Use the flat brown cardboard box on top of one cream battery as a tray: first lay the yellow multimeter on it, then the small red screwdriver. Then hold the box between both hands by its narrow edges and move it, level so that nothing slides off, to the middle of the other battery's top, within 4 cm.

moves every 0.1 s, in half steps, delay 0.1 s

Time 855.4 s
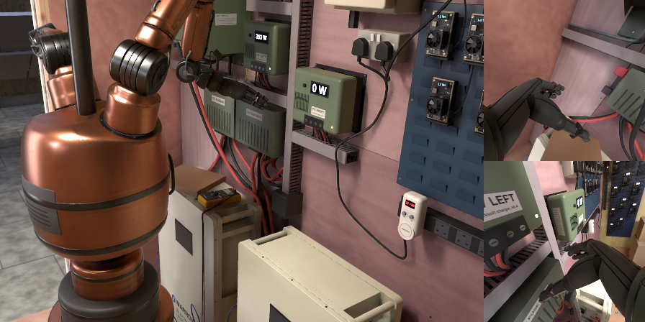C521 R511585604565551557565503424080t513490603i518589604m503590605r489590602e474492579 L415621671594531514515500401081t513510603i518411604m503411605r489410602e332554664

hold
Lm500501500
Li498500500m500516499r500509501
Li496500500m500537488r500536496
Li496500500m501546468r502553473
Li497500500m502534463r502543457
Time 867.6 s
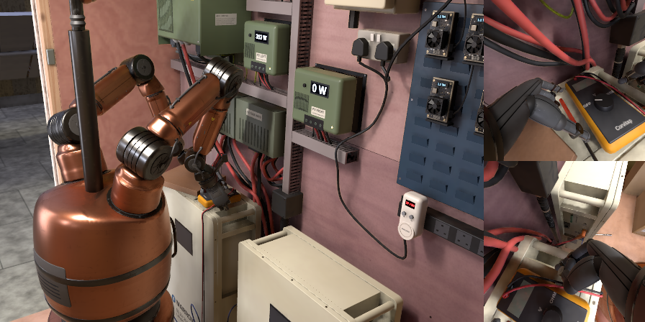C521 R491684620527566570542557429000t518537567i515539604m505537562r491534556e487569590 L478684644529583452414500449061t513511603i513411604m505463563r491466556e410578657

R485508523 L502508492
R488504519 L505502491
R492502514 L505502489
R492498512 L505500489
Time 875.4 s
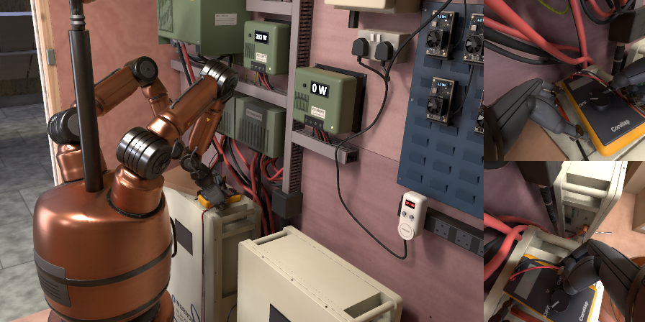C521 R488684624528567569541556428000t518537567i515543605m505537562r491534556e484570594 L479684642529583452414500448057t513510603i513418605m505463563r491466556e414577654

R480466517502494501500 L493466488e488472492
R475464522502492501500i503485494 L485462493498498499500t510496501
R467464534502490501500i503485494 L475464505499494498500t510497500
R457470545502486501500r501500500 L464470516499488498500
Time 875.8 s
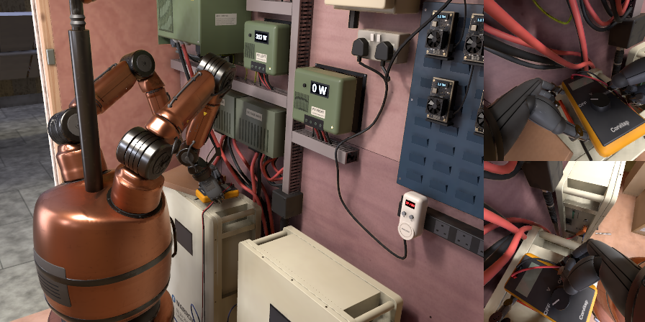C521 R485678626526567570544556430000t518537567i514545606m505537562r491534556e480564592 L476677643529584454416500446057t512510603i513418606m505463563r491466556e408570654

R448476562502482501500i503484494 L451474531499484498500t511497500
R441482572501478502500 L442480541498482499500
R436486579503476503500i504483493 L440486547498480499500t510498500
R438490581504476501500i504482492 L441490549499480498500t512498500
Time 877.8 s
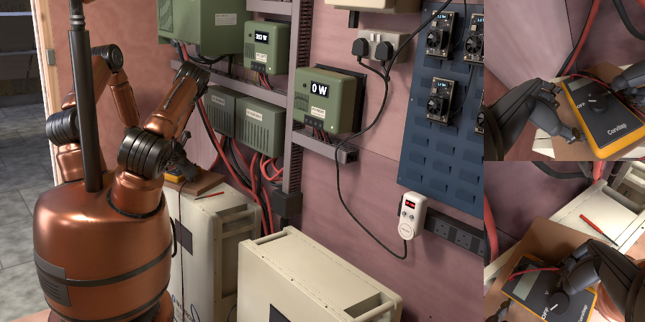C521 R454679669493567574569557455000t518537567i515539604m505537562r491534555e463575608 L438678681547583471448500415055t507509602i513418605m505463563r491466556e382569663

Li505507502
Ri504484492 Lt509498501
hold
Lt507498501
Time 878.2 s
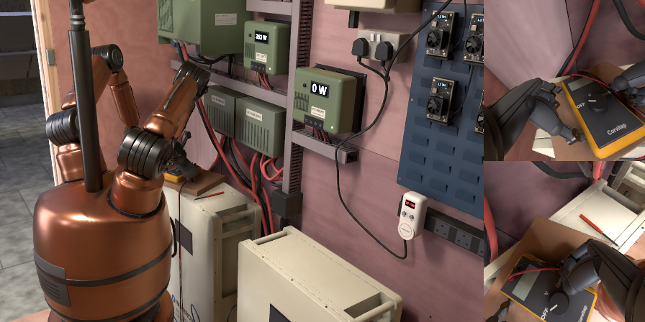C521 R454679669493567574569557455000t518537567i515538604m505537562r491534555e463575608 L438678681547583471448500415055t507508602i513418606m505463563r491466556e382569663

hold
Lt508498501
Ri504485493 Lt509498501
hold
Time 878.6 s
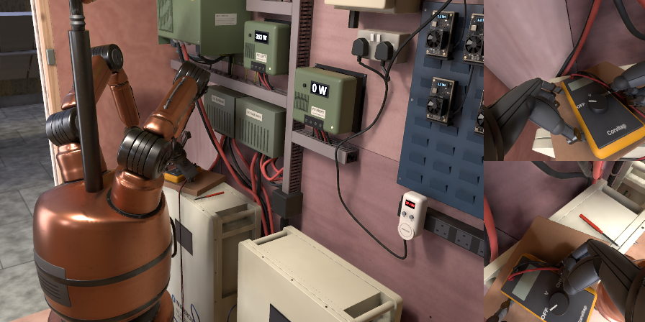C521 R453679669493567574569557455000t518537567i515538604m505537562r491534555e463575608 L438678681547583471448500415054t507508602i513418606m505463563r491466556e382569663

hold
hold
Ri504486493
Li505506501
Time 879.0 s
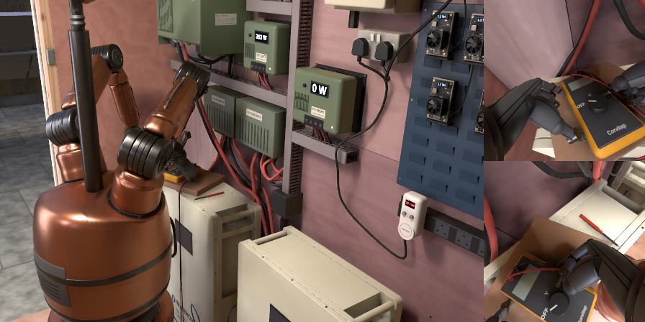C521 R453679669493567574569557455000t518537568i515538604m505537562r491534555e463575608 L438678681547583471448500415054t507508602i513418606m505463563r491466556e382569663

hold
Ri503487494
hold
R486498511 Lt509499500i504507502
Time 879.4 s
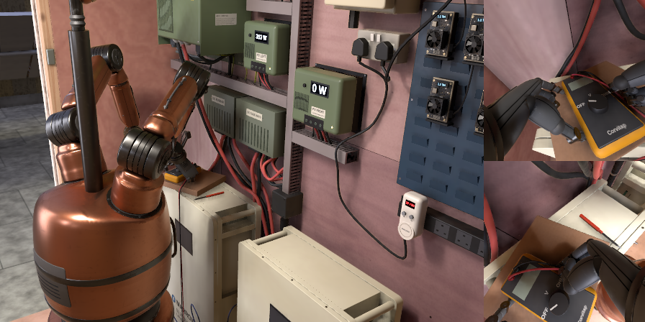C521 R453679669493567574569557455000t518537568i515539604m505537562r491534555e463575608 L438678681547583471448499415054t507508602i513418605m505463563r491466556e382569663

Ri503487494
hold
Lt508499501
hold
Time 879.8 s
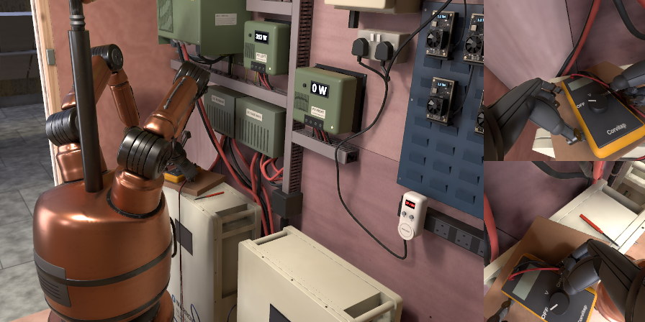C521 R453679669493567574569557455000t518537568i515539604m505537562r491534555e463575608 L438678681547583471448500415055t507508602i513418606m505463563r491466556e382569663

Lt509499501
Ri503488494
hold
hold
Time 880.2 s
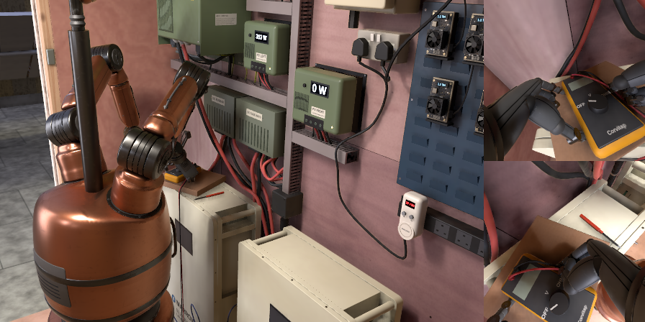C521 R453679669493567574569557455000t518537568i514540604m505537562r491534555e463575608 L438678681547583471448500415054t507508602i513418606m505463563r491466556e382569663

Ri503486494
hold
Ri503487494 Li504506501
hold
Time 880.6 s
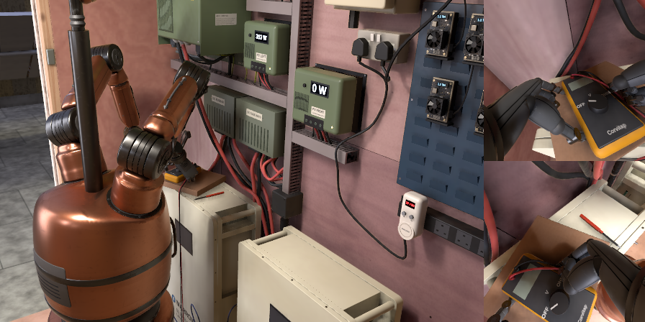C521 R453679669493567574569557455000t518537568i515539604m505537562r491534555e463575608 L438678681547583471448500415054t507508602i513418606m505463563r491466556e382569663

hold
hold
hold
hold
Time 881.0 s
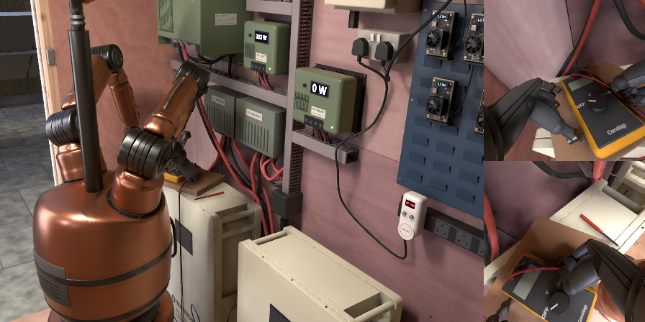C521 R453679669493567574569557455000t518537568i514540605m505537562r491534555e463575608 L438678681547583471448500415055t507508602i513418605m505463563r491466556e382569663

hold
hold
Li504507502
Ri503488495
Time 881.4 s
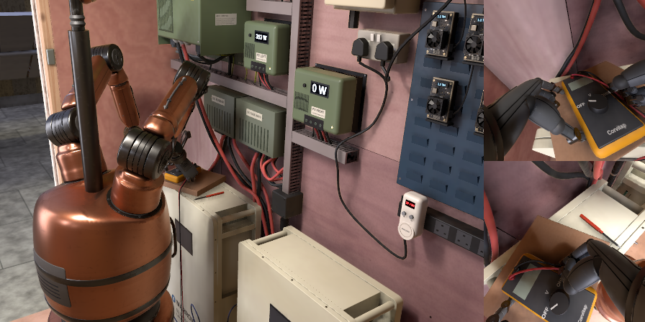C521 R453679669493567574569557455000t518537568i514540605m505537562r491534555e463575608 L438678681547583471448500415054t507508602i513418606m505463563r491466556e382569663

hold
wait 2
Ri502489495
hold
Li505506501
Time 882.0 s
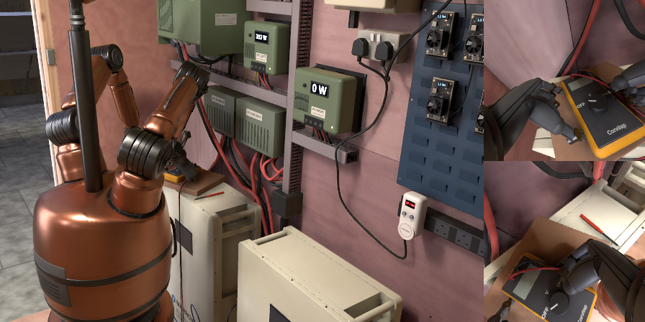C521 R453679669493567574569557455000t518537568i516539604m505537562r491534555e463575608 L438678681547583471448500415054t507508602i513418606m505463563r491466556e382569663

hold
hold
Ri501488495
Ri501490495
hold
hold
Li504507502
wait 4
Ri502491496
hold
Li505506501
hold
Ri502492496
Ri501492496
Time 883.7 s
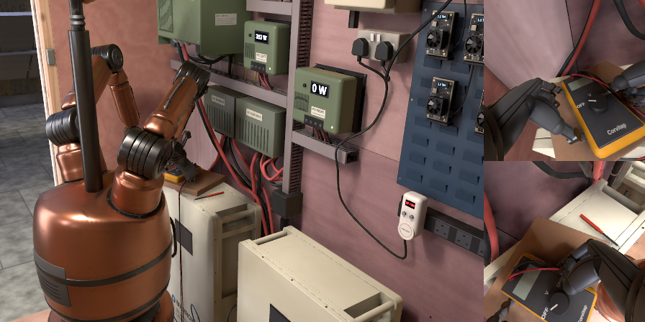C521 R453679669493567574569557455000t518537568i515540605m505537562r491534555e463575608 L438678681547583471448500415054t507508602i513418605m505463563r491466556e382569663

Ri501492496
Ri500491495
R488500507i501493497 Li504507502
Ri502489495
Ri502488495
Ri502487495
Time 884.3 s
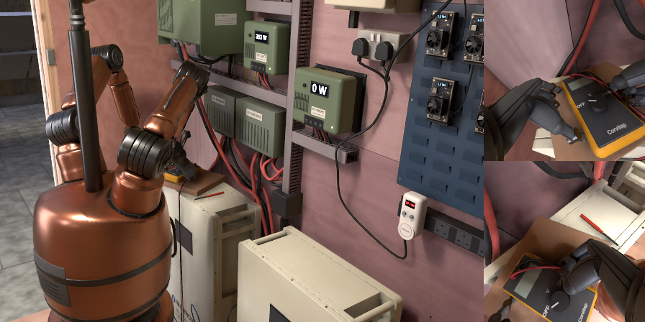C521 R453678670493567574569557455000t518537568i514543605m505537562r491534555e463575608 L438678681547583471448500415054t508508602i513418606m505463563r491466556e382569663

hold
Ri502487495
hold
hold
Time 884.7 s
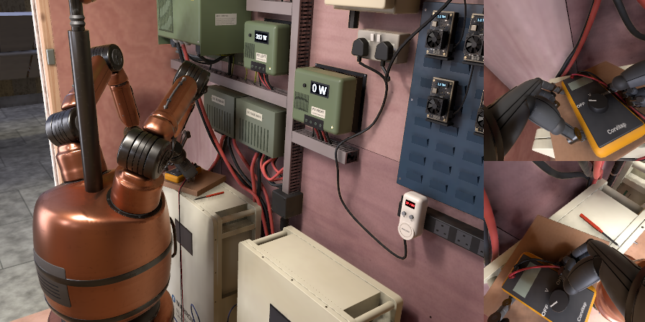C521 R453679670493567574569557455000t518537568i514542605m505537562r491534555e463575608 L438678681547583471448500415054t508508602i513418606m505463563r491466556e382569663

Ri503487494
Ri503487494 Li505506501
Ri503487494
Ri503486494 Li504505501
hold
Li504506502
hold
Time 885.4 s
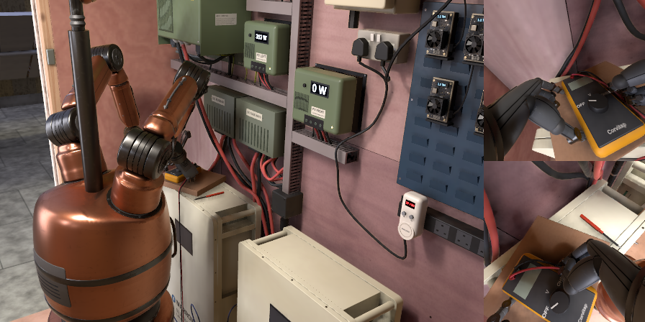C521 R453679670493567574569557455000t518537568i514541605m505537562r491534555e463575608 L438678681547583471448500415054t508507602i513418606m505463563r491466556e382569663

hold
Li504506501
hold
Li504505501
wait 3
Li504506501
Ri504486494
hold
Li504507502
hold
Li504508502
Ri503487494
hold
hold
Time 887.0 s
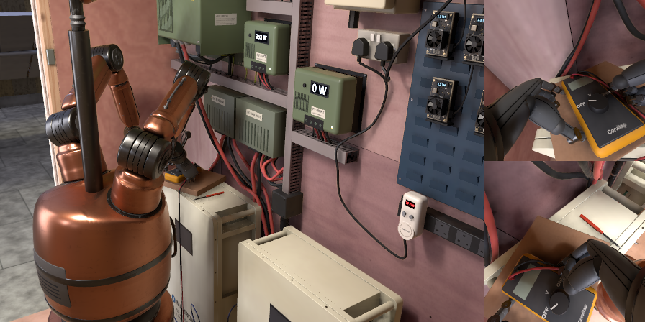C521 R453679669493567574569557455000t518537568i514540605m505537562r491534555e463575608 L438678681547583471448500415054t508508602i513418606m505463563r491466556e382569663

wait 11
Ri504486494
hold
hold
Ri503487494
hold
Ri503487494
hold
hold
hold
hold
hold
hold
hold
hold
hold
hold
R488498507 L509500490
R493498504 L506500494
R498498499 L499500496
R506498495 L494500500i503507501
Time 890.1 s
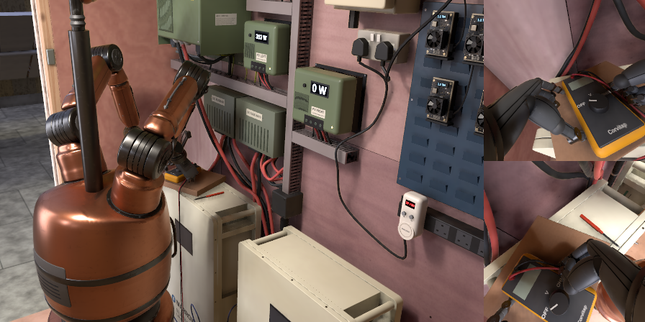C521 R454679669492567574569557456000t518537568i515538604m505537562r491534555e463574608 L437678681547583471447500415054t510508602i514419606m505463563r491466556e381569663

R516496490 L488496507
R526494483i503491495 L479490513
R539492476i502495497 L470484518t499501501i498494500
R544492472497498497500i499503502 L465478521t498503501i497488498e473484492
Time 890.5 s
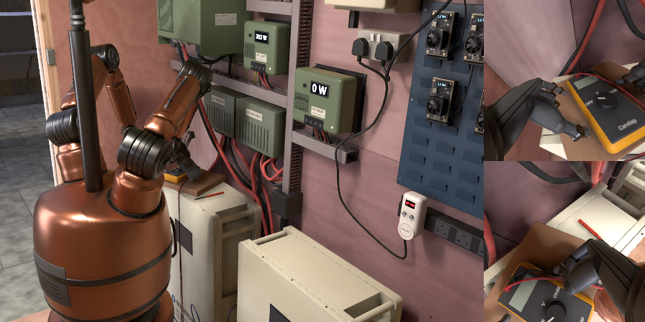C521 R460677665492567574570557456000t518536568i517529599m505537562r491534555e467572605 L432676684547583470447500415054t515508603i515420606m505463563r491466556e377568663

R544492472492498493500i498507504 L463476520t497503500i497489497
R542494471487498488500i499506503 L462480516499500498500i498493498
R540494472480496483500i499506502 L462488509497500495500
R535496473475496480500i499503501 L463494504496500493500
